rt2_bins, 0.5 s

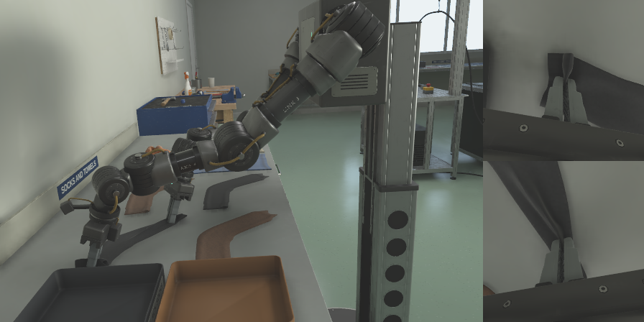R 564 89 837, 30 17 -94, 49 -87 0, 4. L 718 327 837, 35 -2 -94, -6 -100 0, 4. Base. Camera 338 1214 1321, 0 -96 -27, -100 1 -5

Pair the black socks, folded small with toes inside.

0 128 128 149 128 128 128 255 129 128 149 128 128 128 255 128 128 128
